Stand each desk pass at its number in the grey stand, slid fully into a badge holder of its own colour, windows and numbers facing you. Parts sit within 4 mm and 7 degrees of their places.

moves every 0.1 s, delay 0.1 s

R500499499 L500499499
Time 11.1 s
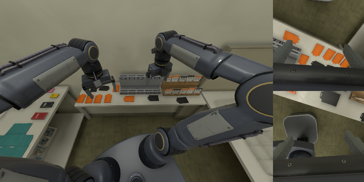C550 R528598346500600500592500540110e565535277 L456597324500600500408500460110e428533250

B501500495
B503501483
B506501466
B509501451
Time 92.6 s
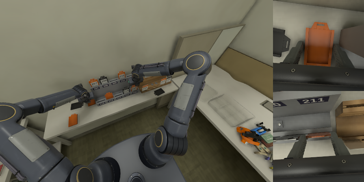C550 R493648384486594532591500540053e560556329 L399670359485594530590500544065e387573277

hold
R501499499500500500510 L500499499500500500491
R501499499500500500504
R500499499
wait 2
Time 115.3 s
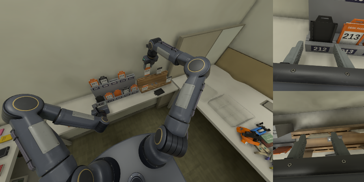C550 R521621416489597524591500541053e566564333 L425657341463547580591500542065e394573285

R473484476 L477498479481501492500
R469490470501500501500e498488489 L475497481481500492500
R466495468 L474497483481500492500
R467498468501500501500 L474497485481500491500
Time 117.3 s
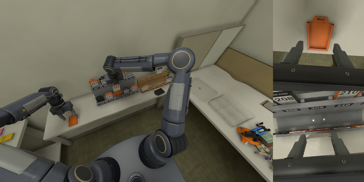C550 R459625367487594531591499540053e542553330 L378663316512596474592499539065e379571260

L501502499
hold
hold
R501500500
hold
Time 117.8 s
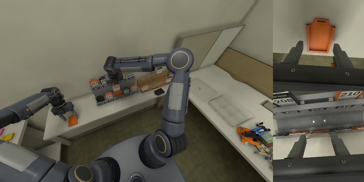C550 R459626368486594531591500540053e541554331 L378665316512595472592500540065e378573263

R502500500 L501499500
R502500500
R502500500 L502499500
hold
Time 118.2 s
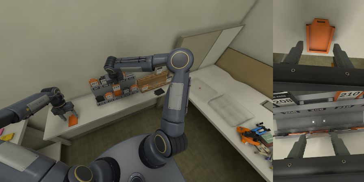C550 R459626368486594531591500540053e541554331 L378665316512595472592500540065e378573263

L501499500
hold
R500501501501500500500 L500502499
R499503503 L501506499
R499505502501500500500 L501508499
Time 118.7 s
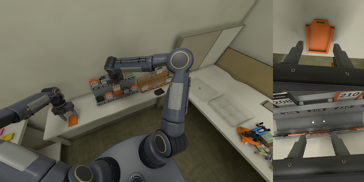C550 R459627369486594532591500540053e541554331 L378665316512595472592500540065e378574263

R499507500 L501507499
R500512499 L501505499
R501517499 L501504499
R502524499 L501503500
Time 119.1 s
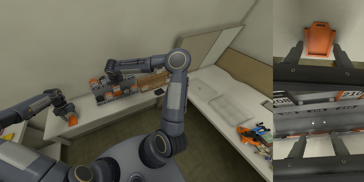C550 R458632369486594532591499540053e540555333 L378669316512595472592500540065e377575264

R502529499 L500503500
R501529499e496511511 L500502500
R501527499 L501502499
R501521499
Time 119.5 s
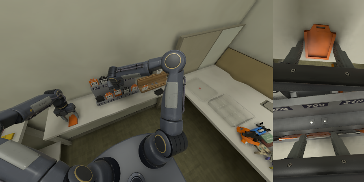C550 R459643369486594532591499540053e538558335 L378670316512595472592500540065e377576264

R500514499
R500506499
R501502499
hold
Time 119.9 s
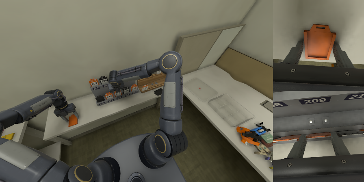C550 R458648369486594532591500540053e537560337 L378670316512595472592500540065e377576264

hold
R501500500500500500510 L501499500500500500491
R501500500500500500504
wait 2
R501499499
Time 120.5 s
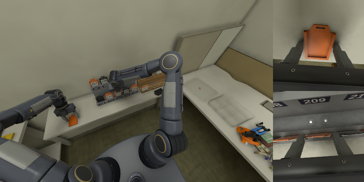C550 R459648369486594532591500540063e537561337 L378670316512595472592500540060e377576264

R501499499500500500496
hold
L500499499500500500494
R501495499 L501494499501500501500
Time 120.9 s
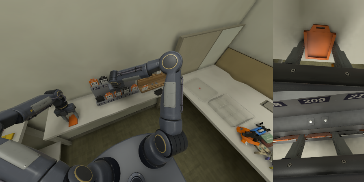C550 R459648369486594532591500540060e537560337 L378670316512595472592500540060e377576264

R501485499 L502482500502500501500
R503475501 L507470503505500502500
R510470505 L518463511510500504500
R520472511 L531465518513500506500
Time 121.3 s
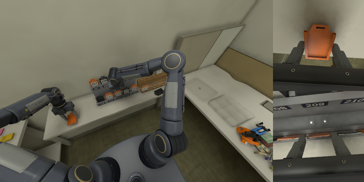C550 R460640370486594532591500541056e540557334 L381660318509597479592500540060e380569260

R530476518e526495493 L540469524515500507500
R538482522499500500500 L544475526516500507500
R541486524 L546479528516500506500
R541488525 L546481528517500506500
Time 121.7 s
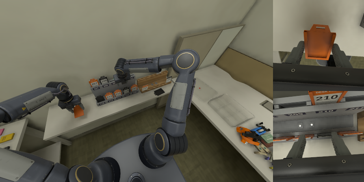C550 R472633377486594531591500541056e549555332 L396650328500600498592501540060e386560258

R541490525499500499500 L546481529517500507500
R541491524 L547482529517500507500
R542490525e521504495 L548483529516500506500
R541491525 L547484529516500506500
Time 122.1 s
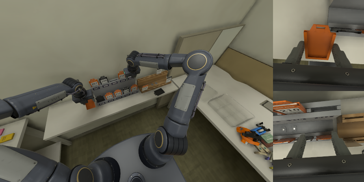C550 R491628390486594530591500541056e561555327 L418642342489596524592501540060e397552262

R541492525 L546484529517500507500
R542492525499500499500 L548485530517500507500e526495523
R541492524 L546485529517500507500e527499525
R541492525 L547486530517500507500
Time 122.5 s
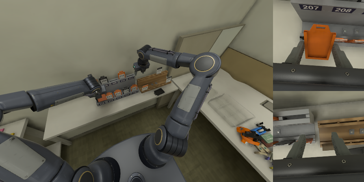C550 R505625399487595529591500541056e566556326 L434637353481588543592501540060e405549268

R541493525500500500500 L547485530517500507500
R541493525 L547485530517499507500
R541494524e510513508 L546486530517500506500
R541494524499500499500e509515510 L545487530517500506500
